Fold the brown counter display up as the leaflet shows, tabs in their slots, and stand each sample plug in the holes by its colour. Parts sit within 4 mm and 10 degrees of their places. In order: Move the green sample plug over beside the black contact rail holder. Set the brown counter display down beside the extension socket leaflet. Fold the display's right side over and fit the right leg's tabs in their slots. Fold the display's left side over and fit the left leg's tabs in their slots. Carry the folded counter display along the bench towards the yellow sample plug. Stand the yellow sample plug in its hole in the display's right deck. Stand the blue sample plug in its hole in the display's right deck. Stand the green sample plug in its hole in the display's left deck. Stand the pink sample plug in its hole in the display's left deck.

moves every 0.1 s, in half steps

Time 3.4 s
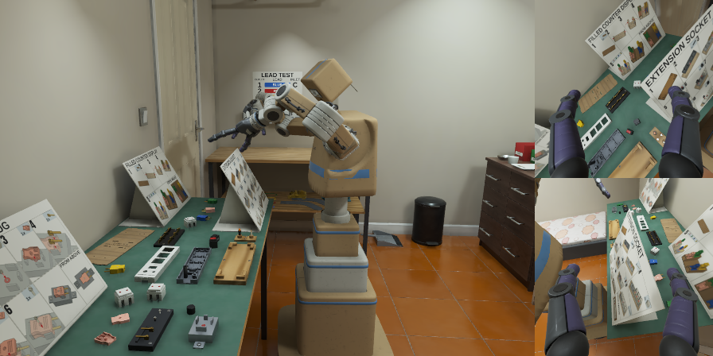C514 R479563719488547413403514521126t500426646i500574647e527561800 L465557614430556544568535564126t500575646i500426647e541529538

R503498500 L503498500
R503494500 L503494500
R503484500e495490497 L503484500e487500501
R503472500e496476495 L504470501e482494502
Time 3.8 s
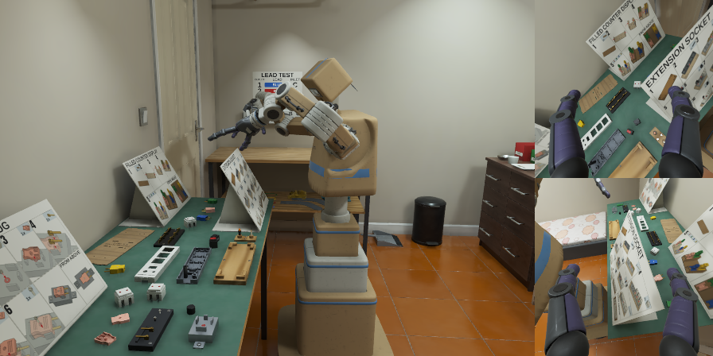C514 R479561719488547413403514521126t500426646i500574647e526561799 L465555614430556544568535564126t500575646i500426647e541529538

R503458500e495466494 L503460500e482482502
R504450501e493458493 L503450500e482474504
R503448500e493456493 L503448500e485470504
R503454500e495458494 L502454501e488470504
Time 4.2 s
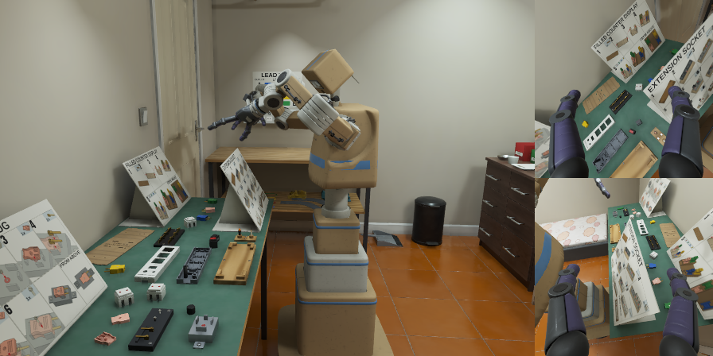C514 R479551719488547413403514521126t500426646i500574647e526552798 L465546614430557544568535564126t500575646i500426647e538524539

R503460500e496464495 L502462501e489472502
R503458500e498462496 L503458500e489470502
R503456500e498458496 L503454500e490466503
R503454500e498456496 L503454500e490464503
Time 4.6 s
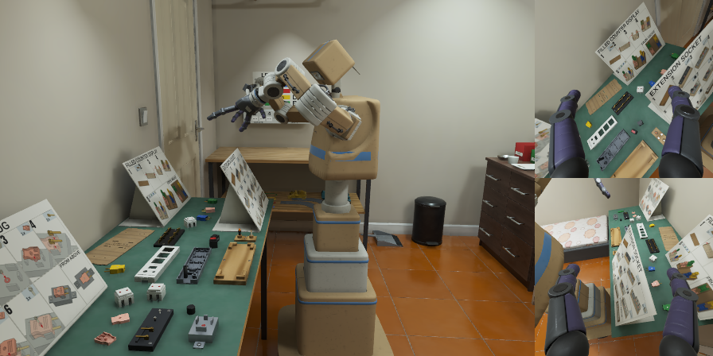C514 R479543719488547413403514521126t500426646i500574647e525544798 L465537614430557544568535564126t500575646i500426647e536517539

R503456500e500456497 L503456502e490466503
R503458500e501458498 L503458502e490468503
R503458500e500458497 L503458500e490468503
R503456500e500456497 L503454500e490466503
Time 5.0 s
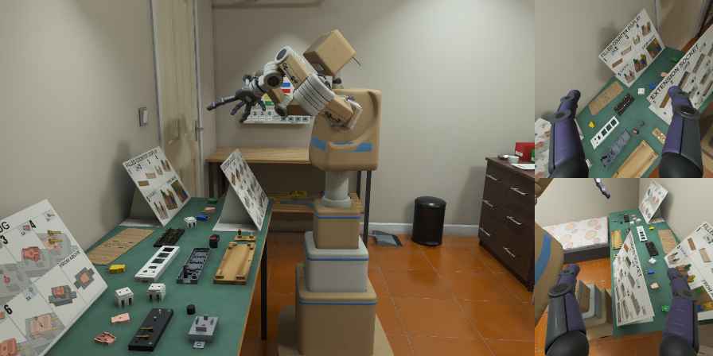C514 R479534719488547413403514521126t500426646i500574647e526535798 L465529614430557544568535564126t500575646i500426647e535511539

R503452500e500454497 L503452500e490464503
R503452500e498454499 L503454500e489466505
R503460500e498460499 L502460501e490470503
R503462500e500464497 L502462501e489472505
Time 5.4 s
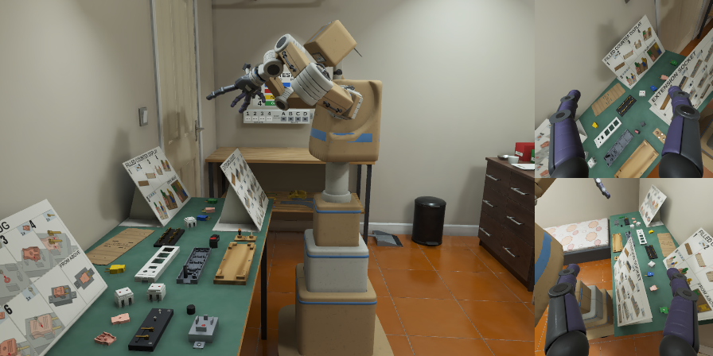C514 R479525719488547413403514521126t500426646i500574647e526526798 L465520614430557544568535564126t500575646i500426647e533503540

R503466500e500466497 L503464500e488476504
R503472500e503468500 L503470500e489480502
R504484501 L503484500e490494500
R504494501 Le490504503
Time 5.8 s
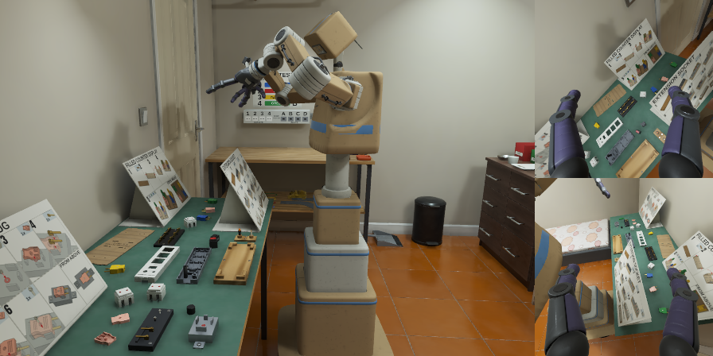C514 R479521719488547413403514521126t500426646i500574647e527520798 L465516614430556544568535564126t500575646i500426647e531499540

hold
hold
hold
hold
B499502506
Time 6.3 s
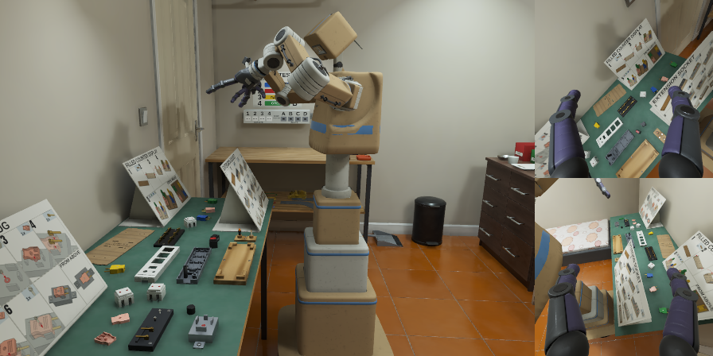C514 R479521719488547413403514521126t500426646i500574647e527520798 L465516614430556544568535564126t500575646i500426647e531500540

B497505519
B495509535
B493513550
B491516561
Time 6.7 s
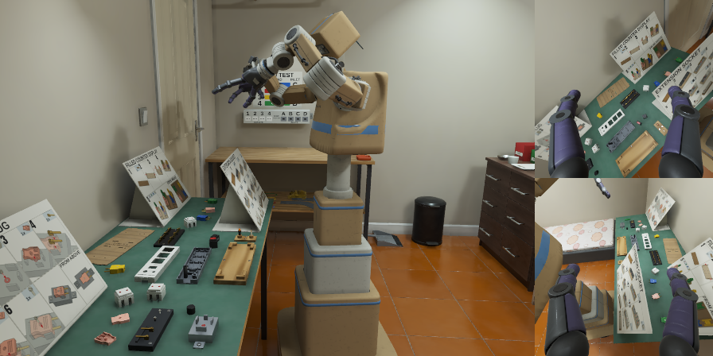C514 R477521707496547412402514512126t500426646i500574647e517520789 L472516601426557537562535570126t500575646i500426647e545500533

B490518569
B490518570
B490517567
B491515559
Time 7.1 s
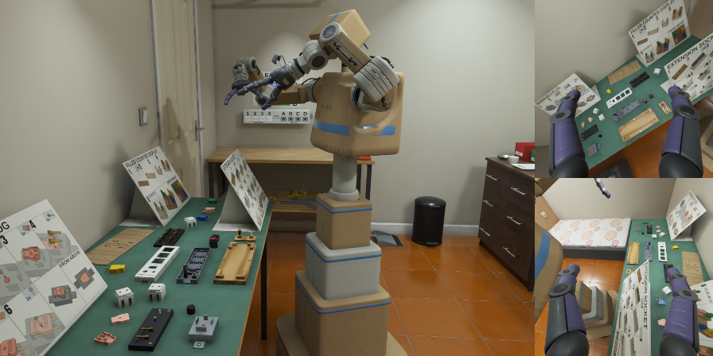C514 R477521679513547413401514493126t500426646i500574647e499520768 L493516574420556522547535581126t500575646i500426647e577500523

B493513548
B496509532
B498504515
B501501508
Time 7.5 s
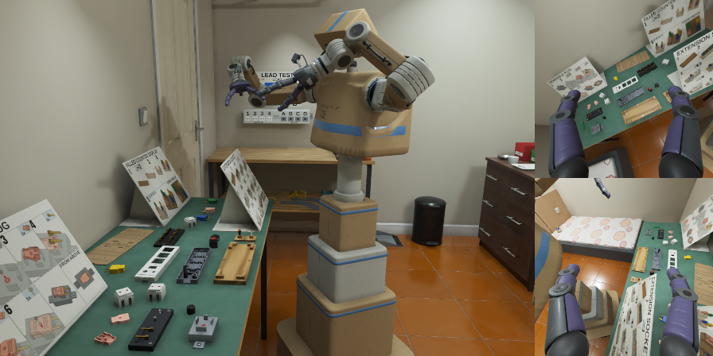C514 R479521665522547415402514483126t500426646i500574647e492520756 L505516562419556514539535586126t500575646i500426647e594500520

B505500513
B511500524
B515500535
B519501546
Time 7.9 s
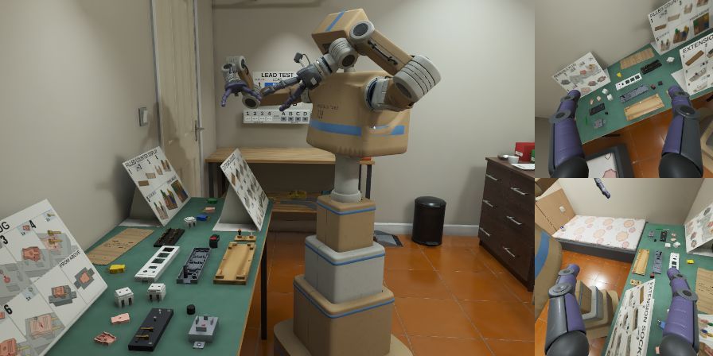C514 R475521657527547416404514477126t500426646i500574647e482520748 L508516556418556508533535588126t500575646i500426647e599500519

B523502554
B527502563
B529502570
B531503575
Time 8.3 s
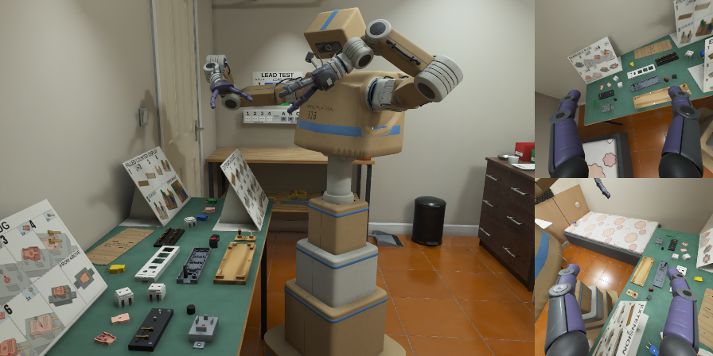C514 R467521632542547422409514460126t500426646i500574647e459520724 L517516539418557494517535592126t500575646i500426647e614500519

B533503580
B535503584
B534503583
B534504582
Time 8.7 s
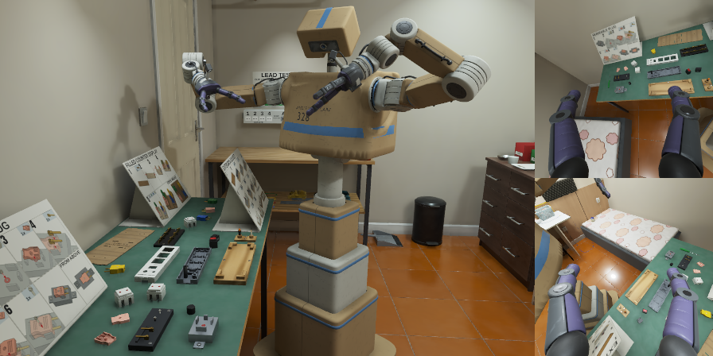C514 R464521599559547434421514440126t500426646i500574647e435520686 L534516520421557475495535594126t500575646i500426647e633500522

B534504583
B533503579
B531503573
B528502566
